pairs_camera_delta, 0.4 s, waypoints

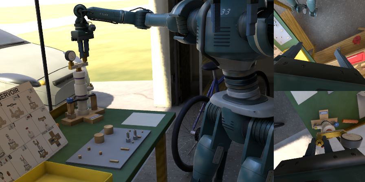R -253 -175 1700, 6 96 27, -54 25 -80, 24. L 239 -155 880, 6 96 27, 48 21 -85, 110. Base. Camera 579, -6 -96 -26

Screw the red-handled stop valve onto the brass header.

R: position x=+0 y=-4 z=-1 rotation rx=-0.1 ry=-0.1 rz=+0.1 grip=-24 | L: position x=+0 y=+0 z=+0 | base forward=+0 left=+0 turn_left=+0.0
